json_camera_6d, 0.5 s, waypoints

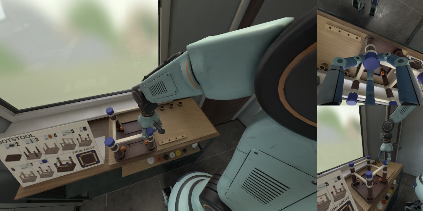R -44 128 551, 0 68 73, -99 11 -10, 32, tips 0 -21 145, 22 14 145, -23 13 145. Base. Camera 743, 0 -66 -75
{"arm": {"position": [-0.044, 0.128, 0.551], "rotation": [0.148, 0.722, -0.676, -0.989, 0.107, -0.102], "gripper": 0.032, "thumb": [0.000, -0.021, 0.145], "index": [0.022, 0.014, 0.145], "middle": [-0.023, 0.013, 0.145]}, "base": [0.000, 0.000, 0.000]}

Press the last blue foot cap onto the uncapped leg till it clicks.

{"arm": {"position": [-0.044, 0.127, 0.550], "rotation": [0.148, 0.724, -0.674, -0.989, 0.106, -0.103], "gripper": 0.042, "thumb": [0.000, -0.026, 0.145], "index": [0.027, 0.016, 0.146], "middle": [-0.028, 0.016, 0.146]}, "base": [0.000, 0.000, 0.000]}
